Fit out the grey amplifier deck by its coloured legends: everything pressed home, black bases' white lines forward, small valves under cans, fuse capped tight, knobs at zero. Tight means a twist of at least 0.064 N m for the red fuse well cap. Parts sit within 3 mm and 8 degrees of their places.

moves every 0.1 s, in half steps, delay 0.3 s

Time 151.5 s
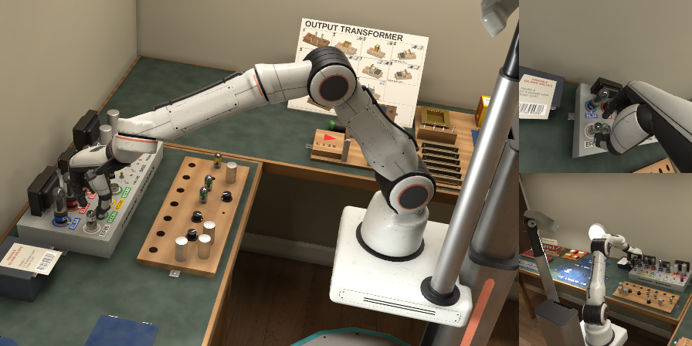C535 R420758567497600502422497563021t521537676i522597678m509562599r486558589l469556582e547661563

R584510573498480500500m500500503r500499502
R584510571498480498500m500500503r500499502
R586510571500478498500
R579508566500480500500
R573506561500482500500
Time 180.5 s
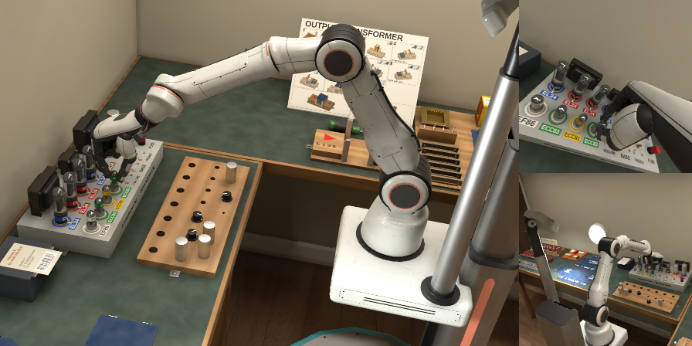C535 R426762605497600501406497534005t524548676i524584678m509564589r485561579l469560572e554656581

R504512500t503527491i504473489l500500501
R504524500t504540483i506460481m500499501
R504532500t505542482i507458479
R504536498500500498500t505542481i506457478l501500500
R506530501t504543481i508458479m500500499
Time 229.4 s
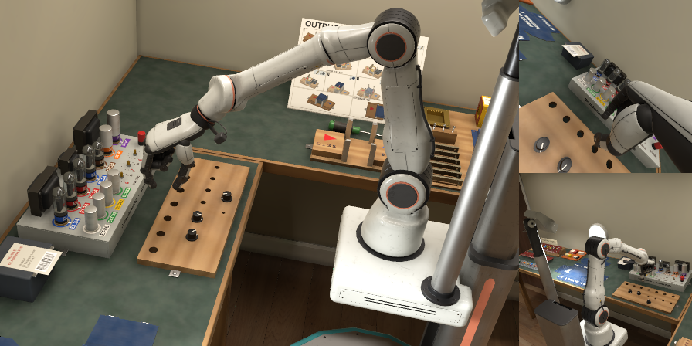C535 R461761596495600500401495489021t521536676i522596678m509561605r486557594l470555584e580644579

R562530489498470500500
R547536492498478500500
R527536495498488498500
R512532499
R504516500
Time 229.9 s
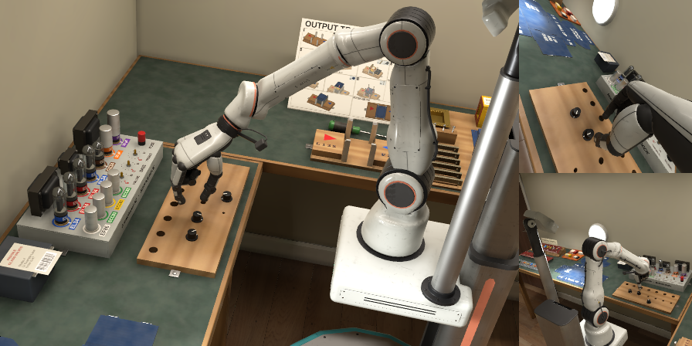C535 R478768593493600499408493461021t521536676i522596678m509561605r486557594l470555584e586642579

hold
hold
R500512502
R500528502500500498500
R500532502
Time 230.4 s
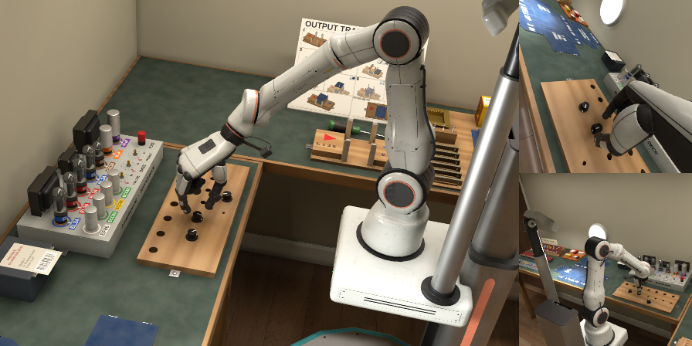C535 R481773592494600498410494458021t521536676i522596678m509561605r486557594l470555584e583643581

R502524500
R502514500
R502504500
hold
hold
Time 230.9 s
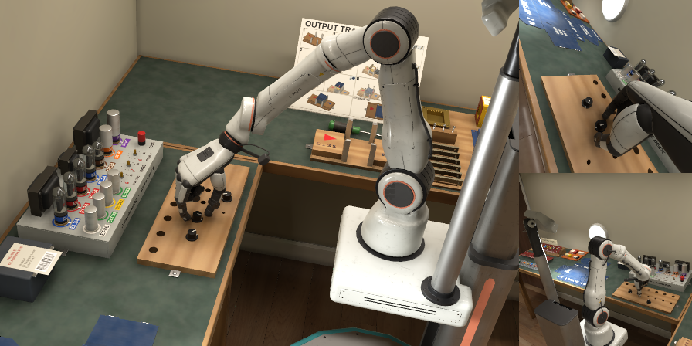C535 R481779593496600498409495458021t521537676i522596678m509561605r486557594l470555584e579644583

Rt500504501i500495500
R500502498
Rt500505500i500495500
Rt500507499i500495500
R500504500t500508499i500495500
Ri500494500
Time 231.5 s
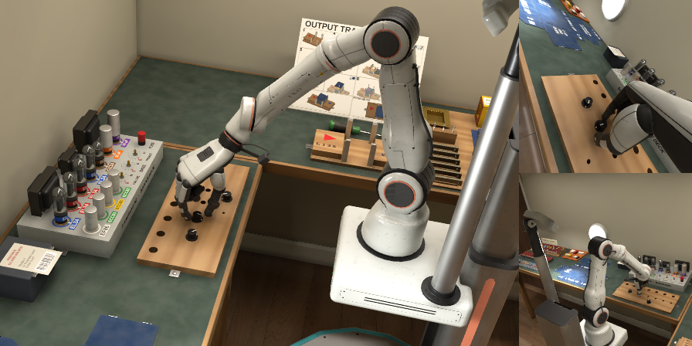C535 R481779593496600499409496458018t521538677i522592678m509561605r486557594l470555584e579644583

Rt500505500i500494500
Rt500505500i500494500
Rt500502499i500498499
Rt500508497i501493497m500500498r500500498l501501499
Rt501515495i502487495m500500495r500500496l501501496
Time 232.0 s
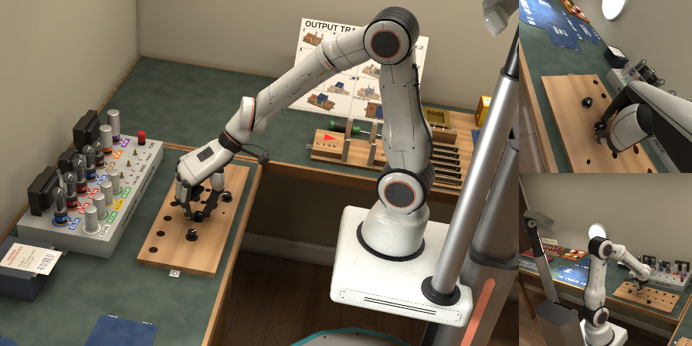C535 R481779593496600499409496458009t521543677i522584679m509561605r486557594l470555584e579644583

R500500500t502520495i503484495r500500496
R494486503498502502500m500500495r500500496l501501496
R481470510498506502500t501518495m500500496r500500496l501501497
R455464525500514502500t500516496i502483494m500500496r499500496l501501497
R431470536500522500500m500500496r499501496l500501497
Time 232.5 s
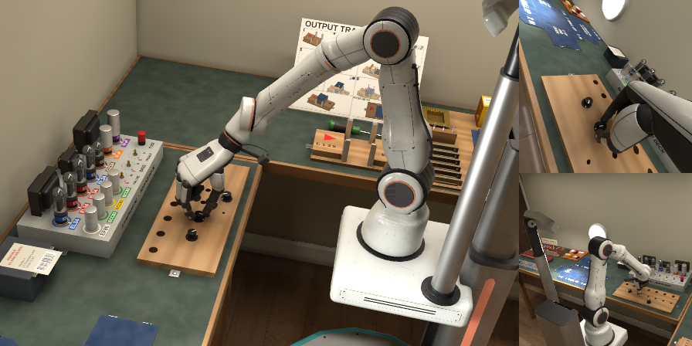C535 R481779593496600499409496458007t522544676i523582678m509562601r486557590l470556581e579644583

R416474542500528500500m500500496r500501496l500500497
R412472546502530500500t501516495m500500496r500501496l500501497
R410468547502530502500m500500496r500501496l500501497
R410468547502530502500
R410468547502530502500m500501497r499502498l500501498
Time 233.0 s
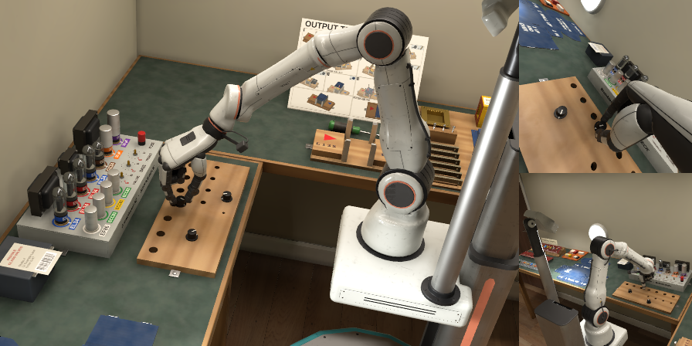C535 R466772600496600498404495473006t521545677i522583678m509562595r486558584l470558576e575646584

R408468547502530502500
R416470542502528502500
R425474539502526504500
R453494524502516504500
R478512511504508502500
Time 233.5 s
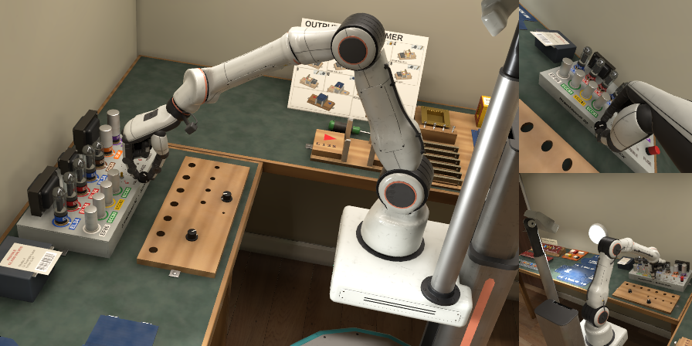C535 R441764613496600499400496501007t522545676i522583678m509563590r486560580l469559572e562652587

R493512505
hold
R502498500
hold
hold
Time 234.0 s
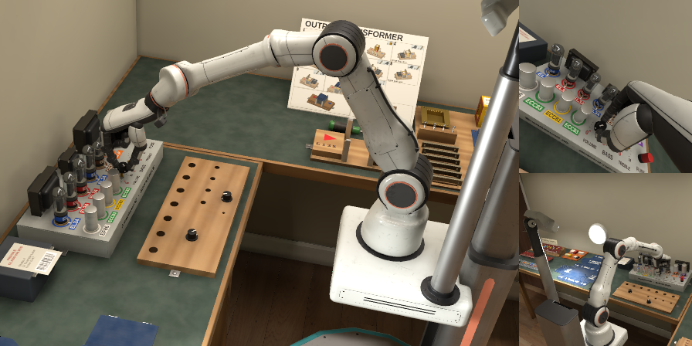C535 R429763619496600500401496514007t522545676i522583678m509563590r485560580l469560572e554657589

R502498500500496502500
R500498500500494502500
R500500502500492500500
R500500502500490500500
R500500502500492502500
